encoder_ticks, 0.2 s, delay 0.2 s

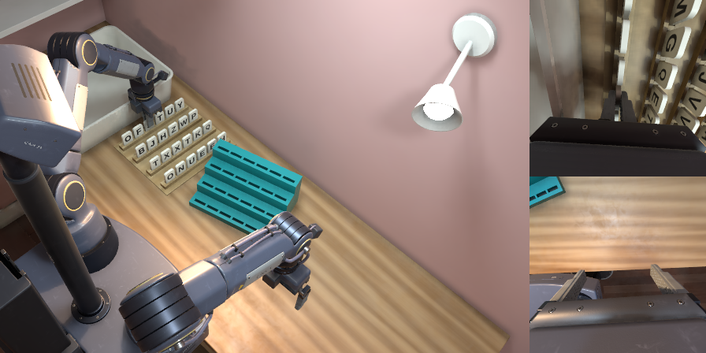R joints 4 -15 -8 126 -24 67 -3, 261 -320 281, 0 0 -100, 0 -100 0, 110. L joints 24 48 -6 80 -19 45 -17, 501 430 53, 0 0 -100, -3 -100 0, 8. Torso joints 529. Base. Camera -168 -573 1342, 48 36 -80, 66 -75 6
2096,1879,1962,3479,1780,2806,2019,110,2322,2589,1984,2960,1828,2555,1860,8,529,0,0,2048

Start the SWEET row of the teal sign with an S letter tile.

2097,1879,1962,3480,1780,2806,2019,110,2317,2573,1985,2965,1829,2568,1861,0,529,0,0,2048
